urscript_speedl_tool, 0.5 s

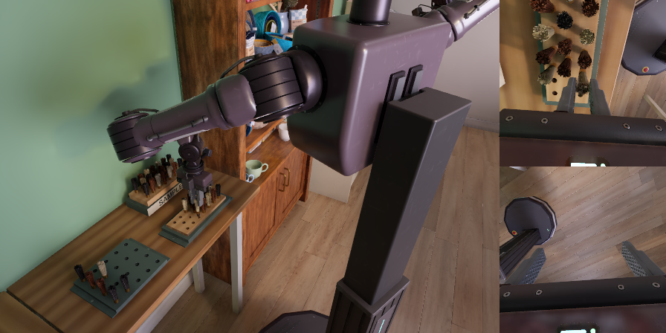R 610 349 1157, 0 100 0, 79 0 61, 110. L -173 734 873, 0 100 0, 87 0 -50, 18. Base. Camera 839, 0 56 83, 100 -1 0

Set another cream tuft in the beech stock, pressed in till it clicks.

speedl(in_tool([0.000, 0.000, 0.000, 0.00, 0.00, 0.00]), a=5) # right
rq_move(0) # right
speedl(in_tool([0.002, 0.000, 0.027, 0.00, 0.00, 0.00]), a=5) # left
rq_move(255) # left
set_base([0.000, 0.000, 0.000])
